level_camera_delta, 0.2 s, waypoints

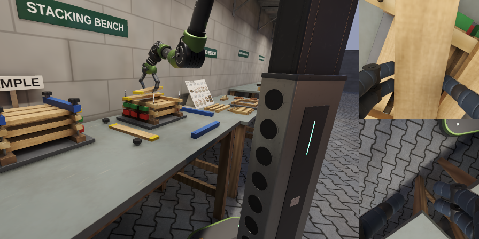R 644 96 1183, 0 100 0, -94 0 -35, 34, tips 0 -26 146, 12 25 147, -12 25 147. L -177 144 1149, 1 100 -1, -96 1 27, 49, tips 0 33 145, 12 -33 146, -12 -33 147. Base. Camera 354, 1 28 96, 100 -4 0

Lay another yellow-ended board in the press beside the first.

R500500500500500500501t500500500i500500500m500500500 L513501546501532500485t500478494i500517497m500517496 B500500500
